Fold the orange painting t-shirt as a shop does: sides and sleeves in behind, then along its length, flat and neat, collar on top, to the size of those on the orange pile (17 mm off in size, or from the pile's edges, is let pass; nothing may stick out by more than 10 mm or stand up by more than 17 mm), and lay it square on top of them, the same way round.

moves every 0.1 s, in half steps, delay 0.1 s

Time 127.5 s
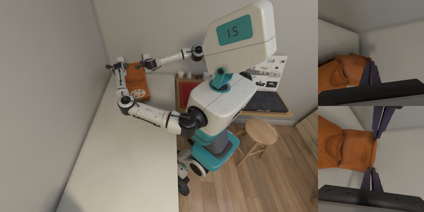C550 R467668513466549580488413548006e563618466 L434668505493549587488413548004e460639374

R508502470496502499500 L507502468496502499500
R508504470494502498500 L507504468494502498500
R506504466494500498500 L508504467494500498500
R506504466496500499500 L508506467496500499500
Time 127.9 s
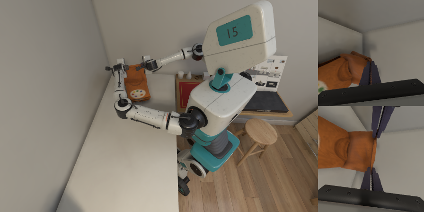C550 R468669506467553578488415552006e563617466 L436669498494552585488415551004e458637368

R509508465494500498500 L509508465494500498500
R509512465494500498500 L508510464493500499500
R508514464493500499500 L508514464493500499500
R508518464493500499500 L508518464491500498500
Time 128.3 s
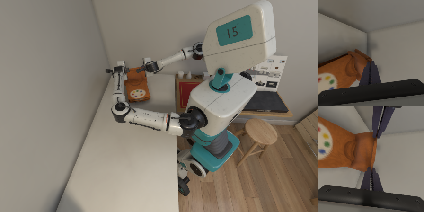C550 R470670498467556576486418555006e563615465 L438670490494556583487418555004e456636361

R508520464491500498500 L509520465491500498500
R508522464491500498500 L509522465491500498500e496494478
R509522465491500498500 L508524464491500498500e497494473
R509524465491500498500 L508524467493502499500e497500476
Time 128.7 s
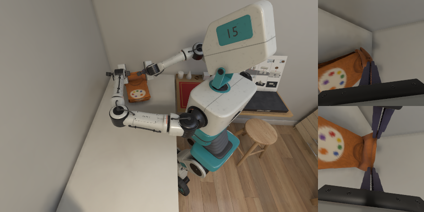C550 R472675490468561572486421560006e562615465 L440675482495561579485421560004e455635355

R508526467491500498500 L508526467491502498500e498502482
R507526468491500498500 L508526467491500498500
R508528470491500498500 L507526468491500498500
R507526471493500499500 L508526473491500498500
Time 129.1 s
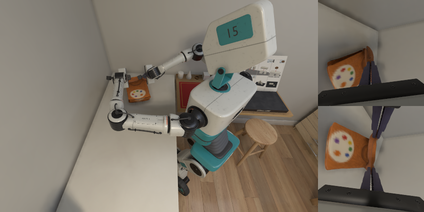C550 R474680483469566568484426565006e562617464 L441680475496566575485425565004e455635350

R505516483496500499500 L505516483
L501506496
R500500500
hold
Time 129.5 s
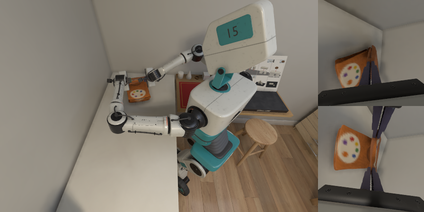C550 R475684479470569566484428567006e561618464 L442684471496568573484428567004e455636347

hold
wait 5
R501504496 L501504496499500499500
R502508491497500500500 L501508490
R503512487496500499500 L502512486496500499500
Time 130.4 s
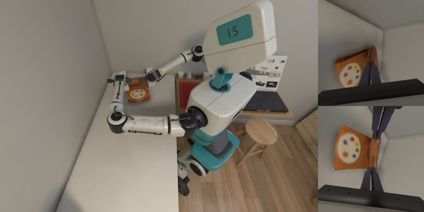C550 R475685478469569566484428568006e561618464 L443685470497569572483428568004e455636347

R503514484496500499500 L503516484
R503518481496500499500 L503518481494500500500
R504520480494500498500 L503520479493500499500
R504522477493500499500 L506522478491500498500
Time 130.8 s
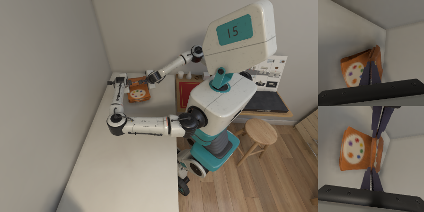C550 R476688475470571563483431570006e561619464 L443688467497571570483431570004e454637345

R504524477491500498500 L507524477491500498500
R506524476491500498500 L504524474491500498500
R506524476491500498500 L504524474490500496500
R506526476489500498500 L506524476490500496500
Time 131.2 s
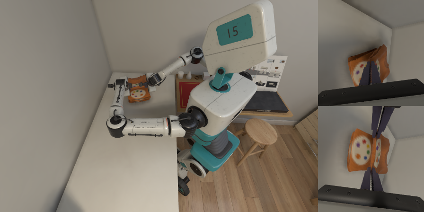C550 R477693469471575559482435574006e560621464 L444693461498576565482435574004e454637343

R506524476489500498500 L504524477489500498500
R506520476490500496500 L504522477490500499500
R504520477490500496500 L506520478491500498500
R503516481491500498500 L504516480491500498500
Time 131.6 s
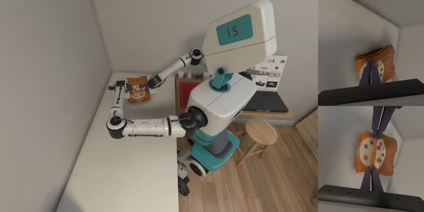C550 R478698464473580553481442579006e559624464 L446698456500580560481441579004e455638342

R503512484493500499500e500502500 L505514483491500498500e500492500
R505510486493500499500 L503510487491500498500
R504508490493500499500 L502506491493500499500
R502506494
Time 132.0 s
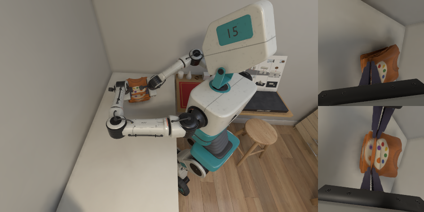C550 R479701461474583549480446582006e559625464 L446701453501584555480446582004e455637342

L500502497
hold
R500500500
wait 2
R500502497499498499500 L500502497
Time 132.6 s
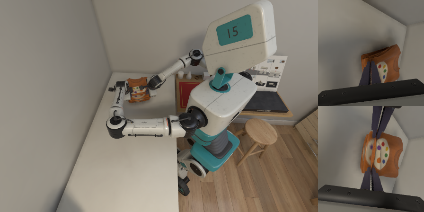C550 R479701460474584548480447583006e559625464 L447701452501584554480447583004e455637342

R501502496 L501502493499498499500
R501504493496498499500 L502504491496498499500
R502504491 L502504491496498499500
R502504494496498499500 L502504491496498499500
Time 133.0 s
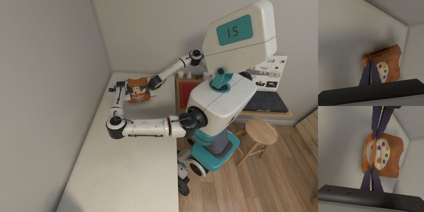C550 R479702459474585546479448583006e559625465 L447702451501585553479448583004e455637341

R502502494496498499500 L501502493496498499500
R501502496 L501502496
hold
hold
R500502500499500499521 L500502500500500500522
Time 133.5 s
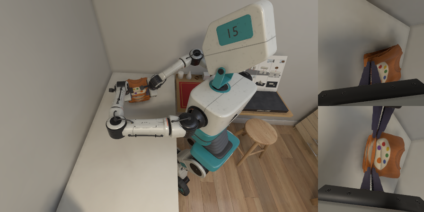C550 R479702459474586544478450584006e560625465 L447702450501586552478450584004e455636341

R500502500500500500500
hold
hold
hold
hold
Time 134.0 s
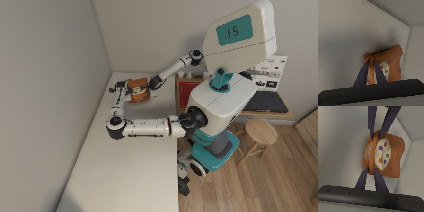C550 R479702458474586545478450584027e560626465 L447703450501586552478450584026e455637341

hold
R500496497 L500496497
R500492494500500500504 L501492493500500500504
R502488489 L504486490
R503484487500500500508 L503482487500500500508
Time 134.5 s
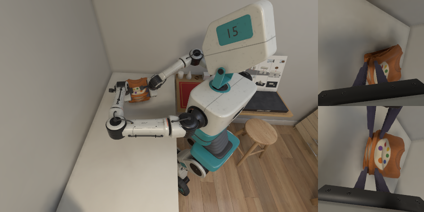C550 R479701458474586544478450584027e560625465 L447702449501586551478450584026e455636340

R503478487 L501478487
R502472489500500500534 L501472490500500500526
R504466493499500499500 L501468493497502500500
R507462495496502499500 L500462494496502499500
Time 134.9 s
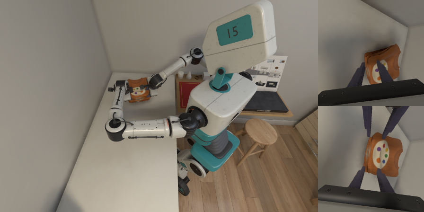C550 R480697455474586544478450584056e560622464 L448697447501586552478450584055e455635337

R505458497494504498500 L496458496494502498500
R507456498494502498500 L494456498494502498500
R507456501493502499500 L494456500493502499500e501476517
R506456505493502499500 L493456502493502499500e501474523
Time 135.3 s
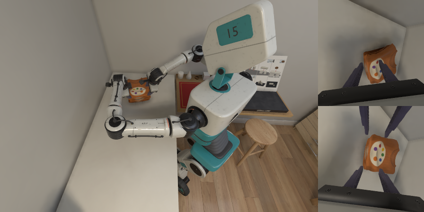C550 R481687454475588541479453586061e562618465 L447687446503588548478453586060e455632339

R505456510494500498500 L492456506494500498500e502478525
R504458514496500499500 L491458510496500499500
R502460518496500499500 L488460516496500499500
R503462521496500499500 L488462519496500499500
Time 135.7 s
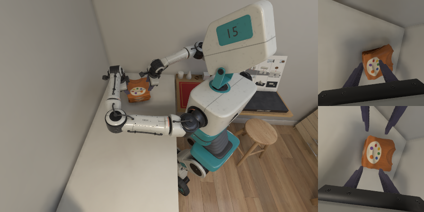C550 R483678456476590537479458588061e564614467 L445678447504590544479457588060e455627344

R500466524496500499500 L488466519494500500500
R500470524 L490468520
R500474521497500500500 L490474520497500500500
R500476521497500500500 L491478519
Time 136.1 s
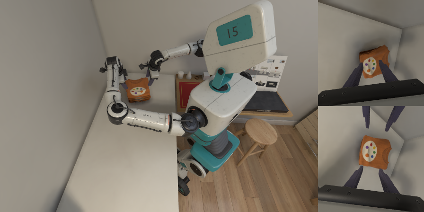C550 R483670461477591534478461589061e567611468 L443670451505591541479461590060e456623352

R500482518499500499500 L492482515499500499500
R499488513 L492486512
R499492504 L496492507
L500498503499498501500
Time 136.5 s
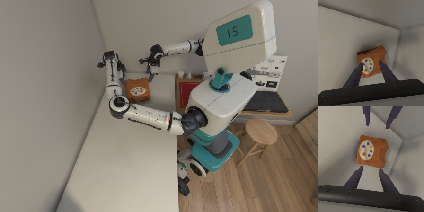C550 R483666465478592533478462590061e568610469 L441666454505592540478462590060e457621358

R500500500
hold
hold
hold
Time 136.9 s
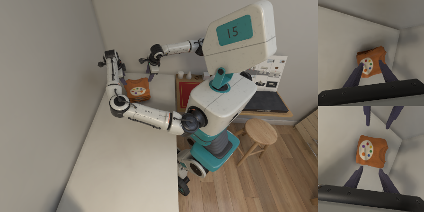C550 R483665465478592533478462590061e568610469 L441665455505592539478463590060e458621358

R502502504497504503500 L497502503501494499500
R501502508496510507500 L498504506504488496500
R498502511496512510500 L496508507502484494500
R499504513497514513500 L496508507502482494500e500498497
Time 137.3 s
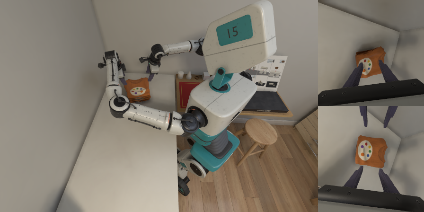C550 R483666467475591533485463592061e569611471 L440666456504591541470462587060e457622358

R501506514497516513500 L496508510504480493500e500498494
R500506516495516514500 L495508509505478491500
R500508516494518516500 L495512509506476490500
R501508520494520516500 L495512512506474490500
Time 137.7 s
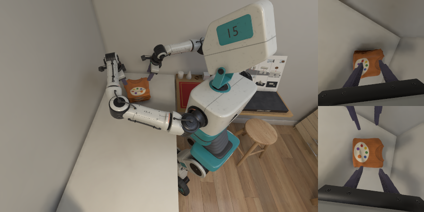C550 R483667470470590533499465594061e572611474 L439668458503590544455462581060e457622357

R501510520493520517500 L495512514505474488500
R500512521491522519500 L494514516506472487500
R500512524490522520500 L494516516506472487500
R500512524490522520500 L494516516506472487500
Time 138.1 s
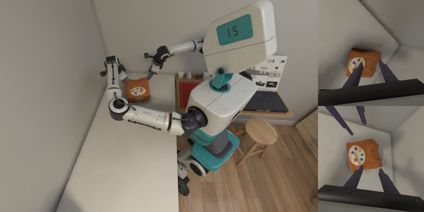C550 R483669475462586533522474594061e578614481 L438672461501587549434464565060e457624356

R500516524489524522500 L493516517508470485500
R499516523489524522500 L493518517509470484500e499506499
R500516524487524521500 L494518519509472484500
R502518525486524522500 L494516519509472484500
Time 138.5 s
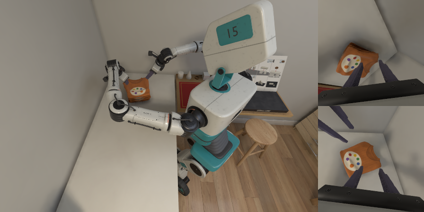C550 R483673479455583533540486591061e582617485 L437675465500584554419468549060e456626356

R499518526486524522500 L493518520507474483500
R499518526484524521500 L491520519507474483500
R499518526484524521500 L493520520507474483500
R500520524484522521500 L493520520507476483500
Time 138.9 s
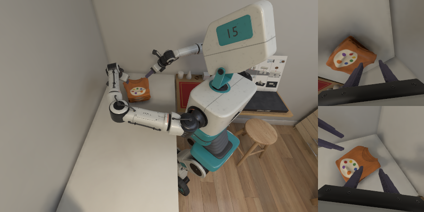C550 R482677485448579532557504582061e588622490 L435679469499581559407478529060e456629357

R500522524484520521500 L493520520507478483500
R500522524484520521500 L494518519509478484500
R500522521484520518500 L494518519509480484500
R500522521484518518500 L494518519506482484500
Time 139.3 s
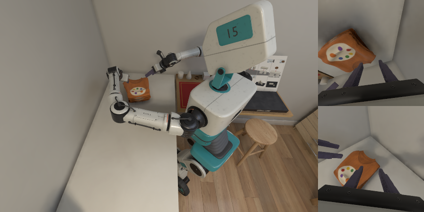C550 R482681491441574532567524570061e593629494 L434684474499577563401490511060e456632359

R498522520484518518500 L494518519505482486500
R498522520484516515500 L497516519506484487500e502504507
R500520518487514512500 L495516514506486487500
R500520516488514513500 L494514513505488488500
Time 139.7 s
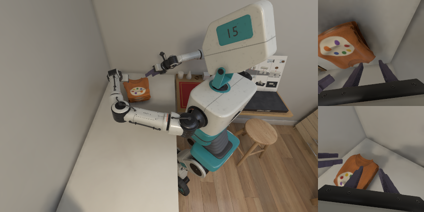C550 R482686495436570531572541556061e597636496 L432687478499574567400501497060e456634361

R501518514489512512500 L495514514504488490500
R499516513491510510500e513516503 L497512513504490493500
R498512511492508509500e509512502 L499512510504492493500
R499512510492506506500e509512502 L498510509502492494500
